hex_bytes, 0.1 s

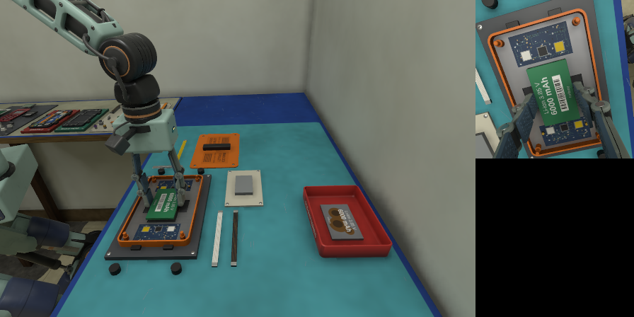R -173 355 449, 1 100 0, -100 1 2, 57. Base. Camera 400, -2 52 86, 100 4 0

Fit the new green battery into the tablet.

8008008008008008009E9800800800
